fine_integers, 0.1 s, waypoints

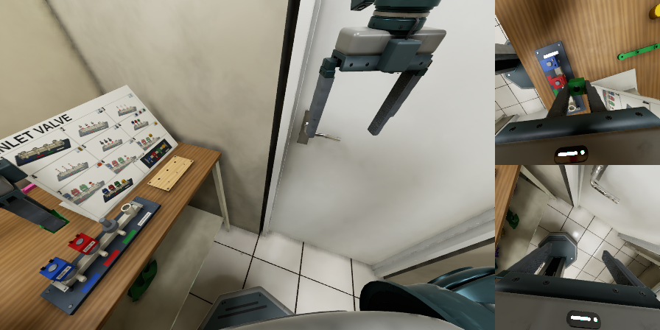R 391 -267 315, 0 -1 -100, -12 -99 1, 128. L 392 415 142, 0 1 -100, 64 77 1, 37. Base. Camera 133 -13 513, 69 -12 -72, -18 -98 0
39149,-26687,31541,31306,-1897,36,12800,39219,41516,14191,-10753,-29514,-159,3725,0,0,0

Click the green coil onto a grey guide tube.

39142,-26726,31540,31335,-1668,15,12800,40447,34519,14008,-9137,-30054,-50,0,-111,-46,-3
